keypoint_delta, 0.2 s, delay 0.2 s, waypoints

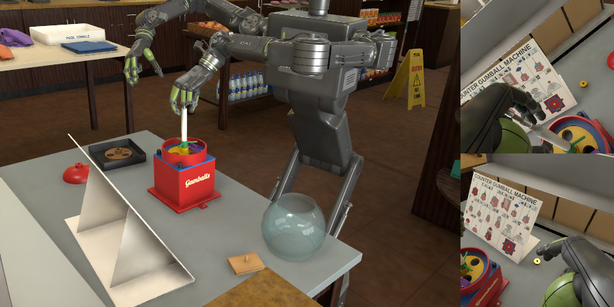R -258 383 1373, 39 87 -30, -62 0 -79, 96, tips 15 -12 123, 24 106 124, 6 106 125, -10 41 66, -22 39 59. L -117 425 1198, -8 100 0, 79 6 61, 31, tips 15 -24 125, 24 -70 126, 6 -70 125, -10 -40 66, -21 -39 59. Base. Camera 722, 2 43 90, 100 -5 0

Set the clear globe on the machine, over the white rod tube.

R499500501501500499501500499t500500501i500500500m500499500r500500500l500500499 L500500500496500498503500503t500500499i500499500m500500500r500500500l500500499 B500500500
